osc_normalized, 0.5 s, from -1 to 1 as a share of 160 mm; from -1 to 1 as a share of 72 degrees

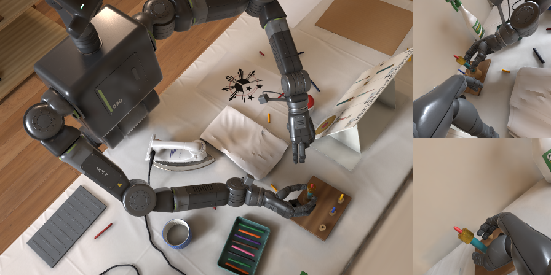R 617 158 79, 41 90 -14, 91 -41 -2, 33, tips 15 23 125, 23 70 125, 6 70 126, -10 41 65, -22 39 58. L 489 272 83, 1 -1 -100, -73 69 -1, 96, tips 15 9 124, 24 -102 125, 6 -102 125, -10 -40 66, -21 -39 59. Base. Camera 804 -282 1270, -41 29 -86, 75 65 -14

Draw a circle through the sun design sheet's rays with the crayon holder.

[-0.041, -0.091, 0.004, 0.000, 0.000, 0.000, 0.23, 0.001, -0.012, -0.006, 0.000, 0.018, 0.000, 0.000, 0.018, -0.006, 0.000, 0.000, 0.000, -0.002, -0.001, 0.010, 0.000, 0.000, 0.000, 0.000, 0.000, 0.000, -0.99, 0.000, 0.000, 0.000, 0.000, 0.000, 0.000, 0.000, 0.000, 0.000, 0.000, 0.000, 0.000, 0.000, 0.000, 0.000, 0.000, 0.000, 0.000]
